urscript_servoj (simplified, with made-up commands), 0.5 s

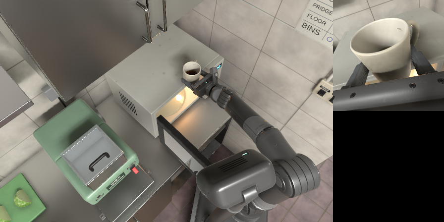R joints -26 -8 7 126 -59 -24 -128, 475 369 1211, 58 78 -25, 80 -60 0, 77. Camera -232 276 2139, 47 15 -87, 24 -97 -4
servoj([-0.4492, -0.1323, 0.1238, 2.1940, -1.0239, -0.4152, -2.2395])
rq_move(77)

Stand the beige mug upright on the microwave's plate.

servoj([-0.3977, -0.1312, 0.0817, 2.4532, -0.9744, -0.7097, -2.4636])
rq_move(107)
